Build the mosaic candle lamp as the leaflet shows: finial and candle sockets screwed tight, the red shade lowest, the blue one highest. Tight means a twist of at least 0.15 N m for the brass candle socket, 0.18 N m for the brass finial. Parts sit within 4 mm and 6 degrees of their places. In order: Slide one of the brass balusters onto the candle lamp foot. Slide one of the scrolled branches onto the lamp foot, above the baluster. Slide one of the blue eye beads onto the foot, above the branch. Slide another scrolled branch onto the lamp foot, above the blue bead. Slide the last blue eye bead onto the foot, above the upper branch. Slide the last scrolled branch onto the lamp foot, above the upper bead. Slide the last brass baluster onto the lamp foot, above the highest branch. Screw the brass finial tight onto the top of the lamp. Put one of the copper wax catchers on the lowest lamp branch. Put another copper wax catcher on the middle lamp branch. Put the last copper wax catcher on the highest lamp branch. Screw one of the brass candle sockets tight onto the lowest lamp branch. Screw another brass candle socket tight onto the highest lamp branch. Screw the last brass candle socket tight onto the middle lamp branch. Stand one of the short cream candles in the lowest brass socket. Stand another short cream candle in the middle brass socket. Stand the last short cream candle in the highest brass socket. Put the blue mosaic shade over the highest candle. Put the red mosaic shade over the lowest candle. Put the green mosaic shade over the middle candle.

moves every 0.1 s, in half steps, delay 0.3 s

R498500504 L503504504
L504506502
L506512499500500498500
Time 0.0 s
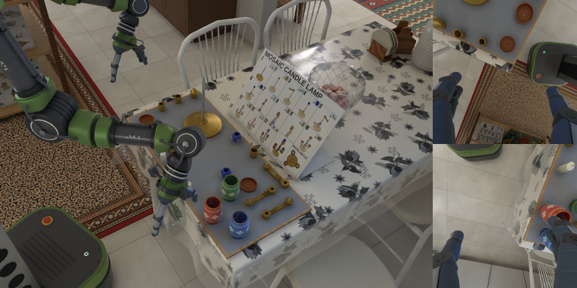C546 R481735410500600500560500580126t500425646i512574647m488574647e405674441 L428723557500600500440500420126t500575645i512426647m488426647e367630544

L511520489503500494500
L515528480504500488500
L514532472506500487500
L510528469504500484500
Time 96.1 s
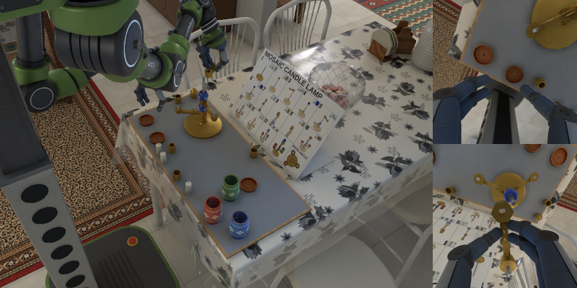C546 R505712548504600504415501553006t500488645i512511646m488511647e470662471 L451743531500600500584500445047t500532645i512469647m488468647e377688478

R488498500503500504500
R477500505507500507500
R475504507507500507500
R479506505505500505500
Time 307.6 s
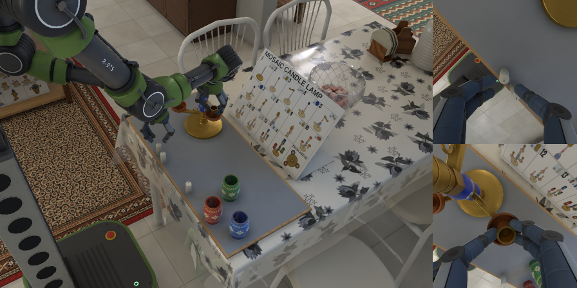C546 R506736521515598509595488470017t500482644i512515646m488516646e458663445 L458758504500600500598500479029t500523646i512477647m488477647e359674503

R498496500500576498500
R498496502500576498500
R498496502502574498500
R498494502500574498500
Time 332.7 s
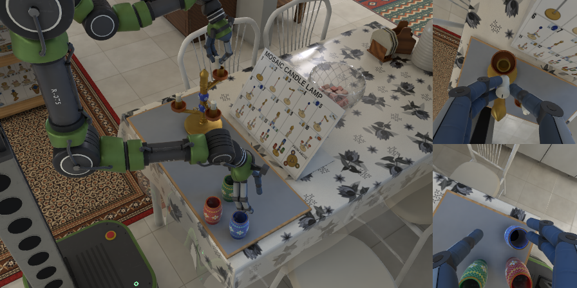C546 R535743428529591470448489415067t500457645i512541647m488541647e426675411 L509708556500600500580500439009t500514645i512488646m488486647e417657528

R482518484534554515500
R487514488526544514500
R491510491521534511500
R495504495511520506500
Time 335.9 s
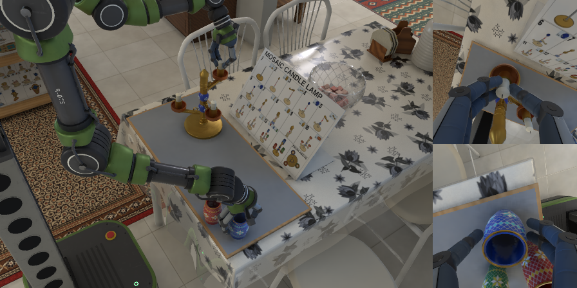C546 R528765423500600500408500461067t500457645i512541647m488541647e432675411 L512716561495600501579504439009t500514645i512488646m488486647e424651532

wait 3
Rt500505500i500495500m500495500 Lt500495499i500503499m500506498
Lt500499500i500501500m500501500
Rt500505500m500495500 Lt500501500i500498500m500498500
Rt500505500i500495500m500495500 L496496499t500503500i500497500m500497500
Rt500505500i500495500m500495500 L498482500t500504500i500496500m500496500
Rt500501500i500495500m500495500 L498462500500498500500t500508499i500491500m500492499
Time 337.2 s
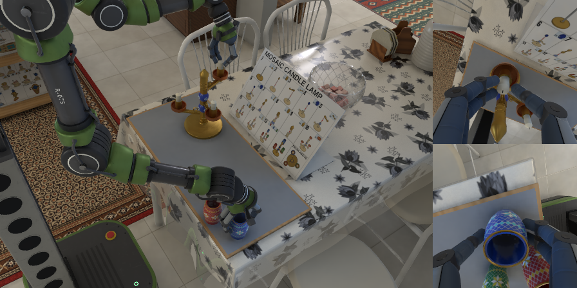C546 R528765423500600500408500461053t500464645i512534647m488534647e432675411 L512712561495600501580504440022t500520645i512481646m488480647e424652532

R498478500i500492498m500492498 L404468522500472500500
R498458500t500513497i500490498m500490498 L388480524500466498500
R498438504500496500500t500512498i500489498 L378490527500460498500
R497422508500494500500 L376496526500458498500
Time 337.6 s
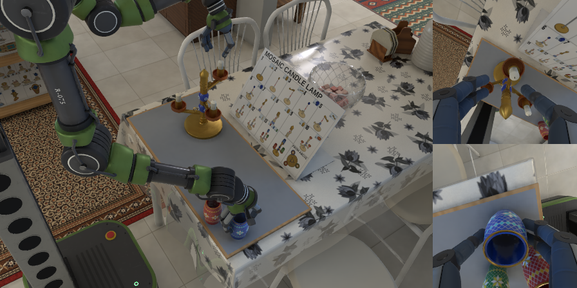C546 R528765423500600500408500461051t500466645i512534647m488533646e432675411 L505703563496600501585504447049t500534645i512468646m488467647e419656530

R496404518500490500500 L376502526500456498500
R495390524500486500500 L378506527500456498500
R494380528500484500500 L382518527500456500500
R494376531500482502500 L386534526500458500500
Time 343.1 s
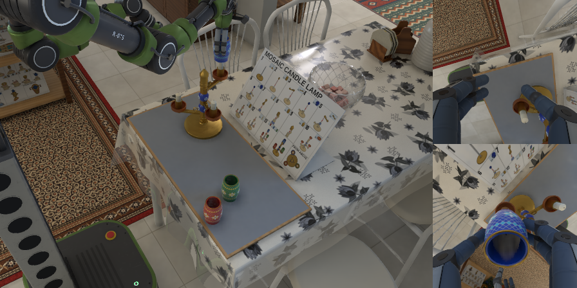C546 R512699562499600500488500401050t500466645i512534647m488533646e465645470 L449725575500600500598500521050t500534646i512467646m488467647e373674508

R500550498
R498548498
R499538496
R499526496
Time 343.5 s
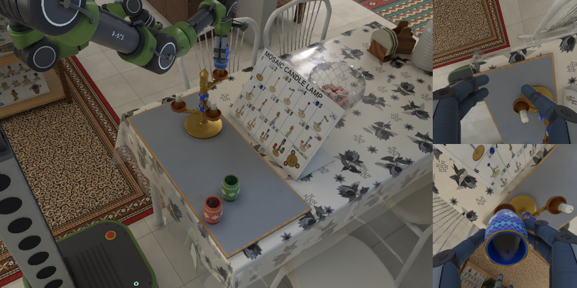C546 R512707561499600500488500401050t500466645i512534647m488533646e465645470 L449725575500600500598500521050t500534646i512467646m488467647e373674508

R499518496
R499514496
R499514496
R499512496
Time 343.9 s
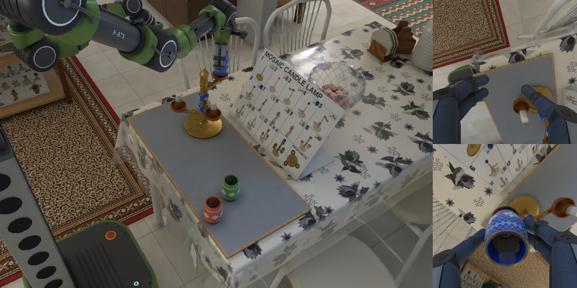C546 R512714562499600500488500401050t500466645i512534647m488533646e465644471 L449725575500600500598500521050t500534646i512467646m488467647e373674508

hold
hold
R498498498
hold
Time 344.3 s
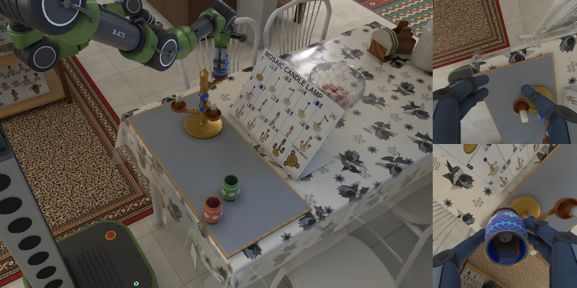C546 R512717561499600500488500401050t500466645i512534647m488533646e466644471 L449725575500600500598500521050t500534646i512467646m488467647e373674508

hold
R501498496t500509499i500491499m500492499
Rt500503500i500497500m500497500
Rt500499500i500501500m500501500
R499494496t500498500i500502500m500502500
R499478496t500497500i500504500m500504500
R499458496t500496500i500504500m500504500
R498442498t500494500i500506500m500506500
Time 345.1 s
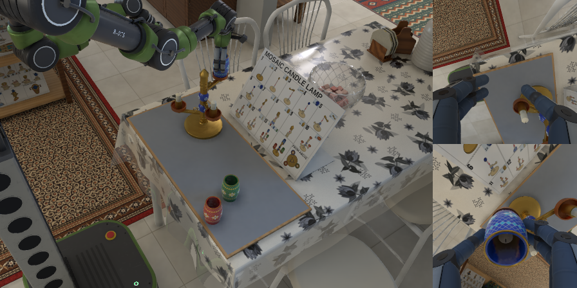C546 R512717561499600500488500401052t500465645i512535647m488534647e466643471 L449725575500600500598500521050t500534646i512467646m488467647e373674508

R499436494m500505500
R497436479
R497438457
R496450425
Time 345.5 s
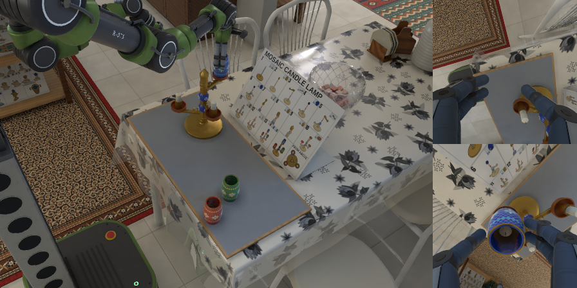C546 R512711561499600500488500401061t500461645i512539647m488538647e465645470 L449725575500600500598500521050t500534646i512467646m488467647e373674508

R495464397
R494478376
R495488366
R493494364
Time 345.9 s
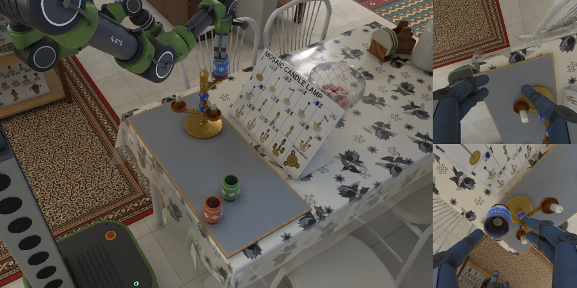C546 R512701556500600500488500401067t500458645i512542647m488541647e463650464 L449725575500600500598500521050t500534646i512467646m488467647e373674508

R493498364
R493500366
R493500366
R493500366
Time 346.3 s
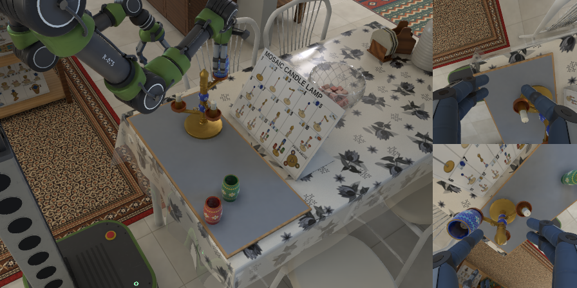C546 R511698533500600501488501401067t500458645i512542647m488541647e458662448 L449725575500600500598500521050t500534646i512467646m488467647e373674508

R493500364498500500500
R493500364
R493500364
R493502366
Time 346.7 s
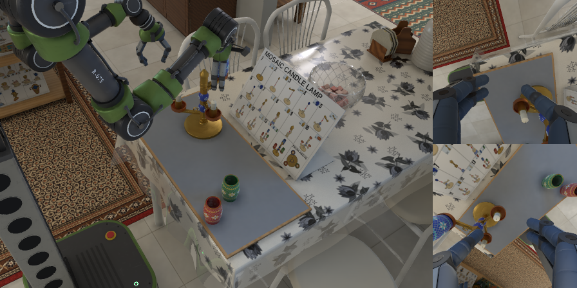C546 R510697510500600501488501401067t500458645i512542647m488541647e451669433 L449725575500600500598500521050t500534646i512467646m488467647e373674508

R493502366
R493506366
R495512368
R494530374
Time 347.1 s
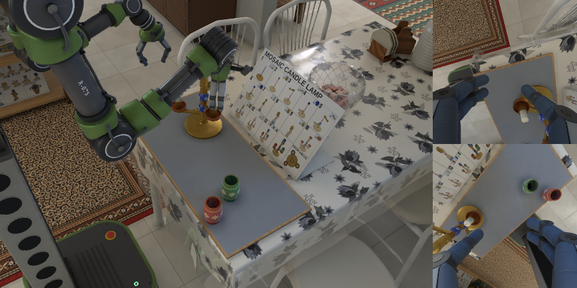C546 R509697486500600501488501401067t500458645i512542647m488541647e442673421 L449725575500600500598500521050t500534646i512467646m488467647e373674508

R495550380
R493574394
R495592413
R495608433
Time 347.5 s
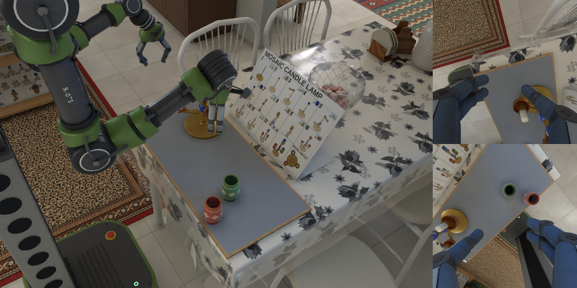C546 R509699463500600501488501401067t500458645i512542647m488541647e433675413 L449725575500600500598500521050t500534646i512467646m488467647e373674508

R497618447
R495624457
R497624461
R497618463
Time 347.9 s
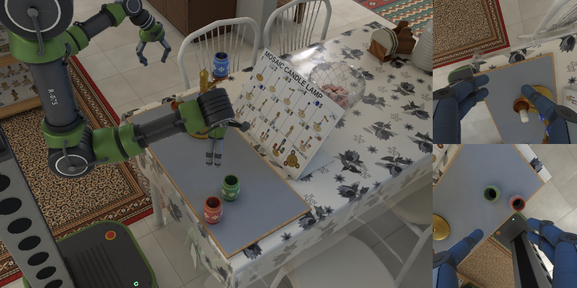C546 R508715447499600500488500401067t500458645i512542647m488541647e423674410 L449725575500600500598500521050t500534646i512467646m488467647e373674508

R496608467
R495586473
R496564481
R497536490
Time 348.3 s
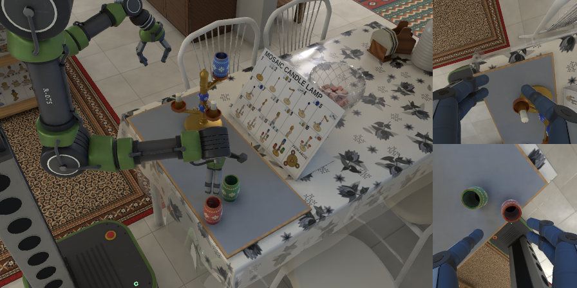C546 R508737439499600500488500401067t500458645i512542647m488541647e421674410 L449725575500600500598500521050t500534646i512467646m488467647e373674508

R499514494500500498500
hold
hold
hold
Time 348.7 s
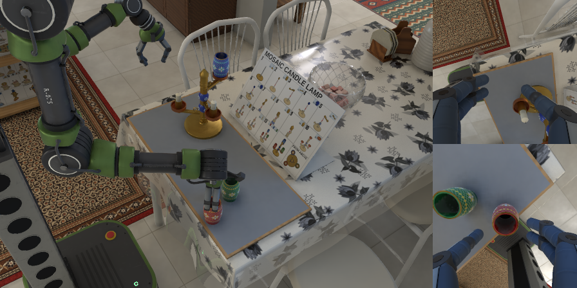C546 R508750436499600500488500401067t500458645i512542647m488541647e422674411 L449725575500600500598500521050t500534646i512467646m488467647e373674508

hold
R498500500
R498500502
hold
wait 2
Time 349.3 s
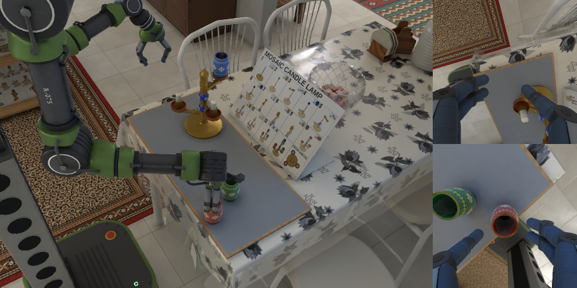C546 R508750435500600500488500401067t500458645i512542647m488541647e422674411 L449725575500600500598500521050t500534646i512467646m488467647e373674508

R498518500
R498538500
R498554500
R498558500
R498556500
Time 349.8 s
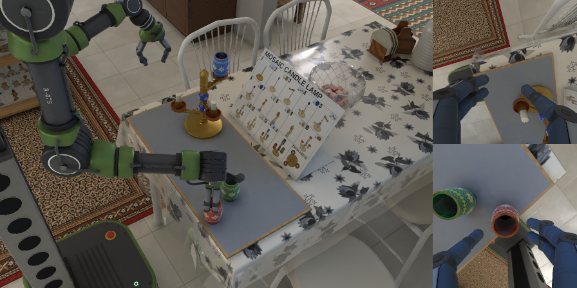C546 R508751436500600500488500401067t500458645i512542647m488541647e422674411 L449725575500600500598500521050t500534646i512467646m488467647e373674508

R498548500
R498530500
R498514498
hold
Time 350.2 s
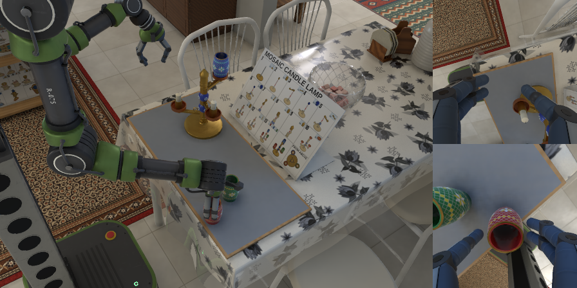C546 R507761436500600500488500401067t500458645i512542647m488541647e425675411 L449725575500600500598500521050t500534646i512467646m488467647e373674508

hold
hold
R498498500500502500500t500505500i500495500m500495500
hold
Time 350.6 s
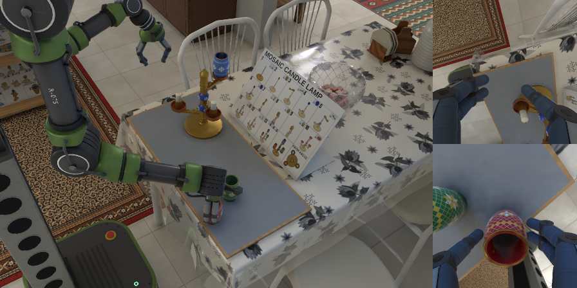C546 R507765436500600500488500401067t500458645i512542647m488541647e427675411 L449725575500600500598500521050t500534646i512467646m488467647e373674508

Rt500505500m500495500
Rt500505500i500495500m500495500
Rt500505500i500495500m500495500
Rt500505500i500495500m500495500
Rt500499500i500499500m500495500
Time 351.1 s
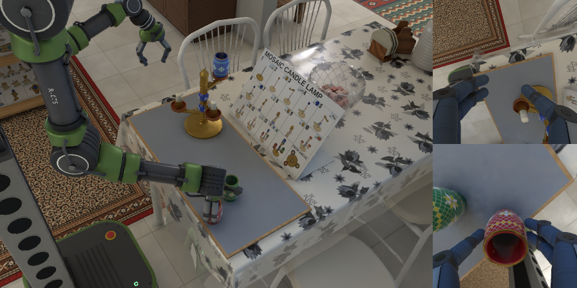C546 R507765436500600500487500401058t500462645i512537647m488537647e426675411 L449725575500600500598500521050t500534646i512467646m488467647e373674508

Rt500502500i500498500m500498500
Rt500507499i500494499m500495499
R500496500t500513497i500491498m500493498
R500480500t500514497i500490498m500491498
R498460500500498500500i500490498m500491498
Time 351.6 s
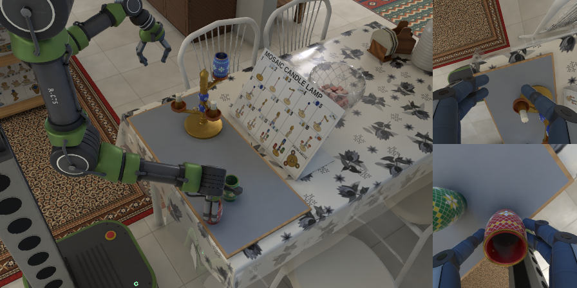C546 R507765436500600500487500401053t500464645i512535647m488533647e426675411 L449725575500600500598500521050t500534646i512467646m488467647e373674508

R495440505500496500500i500489498m500490498
R493424511500492500500
R491408523500488500500
R488394533500484500500
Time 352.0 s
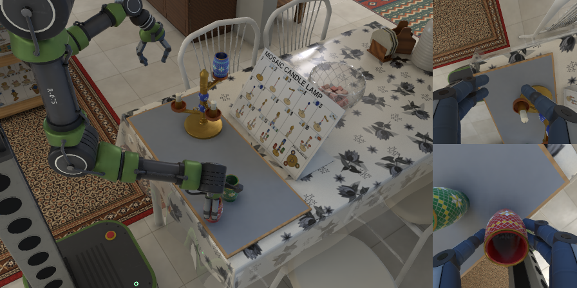C546 R507761436500600500488500401050t500466645i512534647m488533646e425675411 L449725575500600500598500521050t500534646i512467646m488467647e373674508

R484388544500482500500
R479388554500478500500
R475398567500476500500
R471412583500476500500
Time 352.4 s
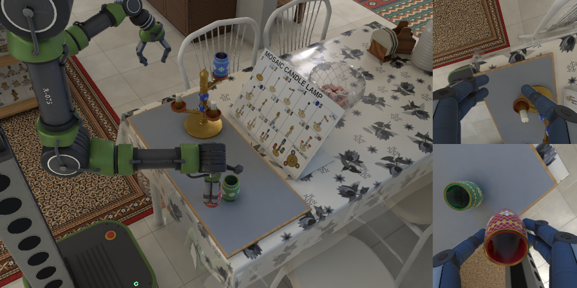C546 R506744440500600500495500400050t500466645i512534647m488533646e421674410 L449725575500600500598500521050t500534646i512467646m488467647e373674508

R467434599500474502500
R464454610502474502500
R461472618502472502500
R458486622502472500500
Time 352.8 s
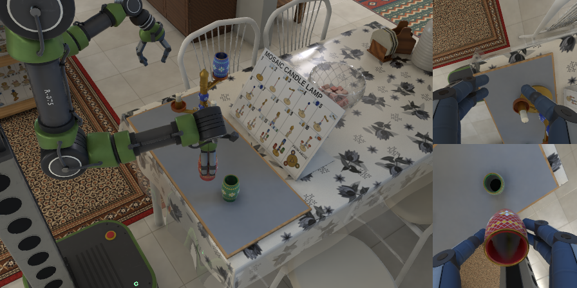C546 R502727453501600499509499400050t500466645i512534647m488533646e420674408 L449725575500600500598500521050t500534646i512467646m488467647e373674508

R458494622502472500500
R458498622502472500500
R458500622502472502500
R458500624502472502500
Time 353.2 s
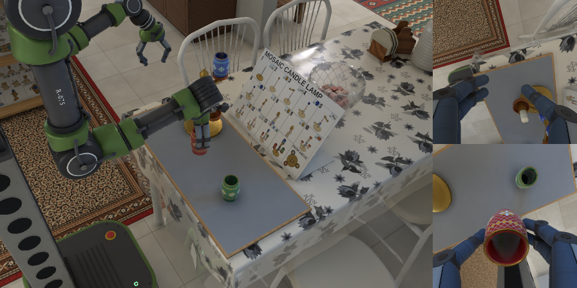C546 R495722474501600499526499403050t500466645i512534647m488533646e426675409 L449725575500600500598500521050t500534646i512467646m488467647e373674508

R458500624502474500500
R458500624502474500500
R458500622502474500500
R458500622502476502500
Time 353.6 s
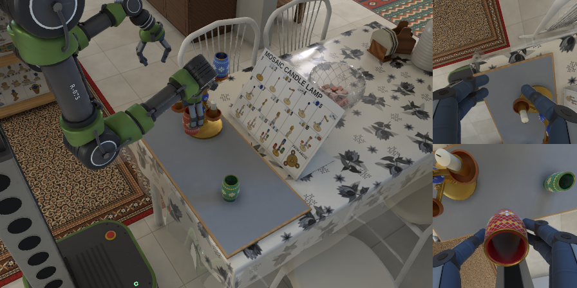C546 R487722496500600499542499409050t500466645i512534647m488533646e434674416 L449725575500600500598500521050t500534646i512467646m488467647e373674508

R458500622502476502500
R458500622502478500500
R461498614502480500500
R465498602502484500500
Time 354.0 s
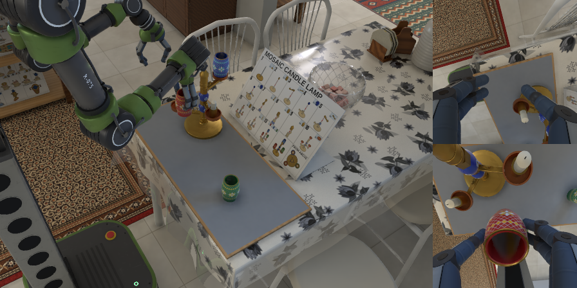C546 R480723517500600499556499417050t500466645i512534647m488533646e442672429 L449725575500600500598500521050t500534646i512467646m488467647e373674508

R471498581502488500500
R478498560502490500500
R488496533
R494496513
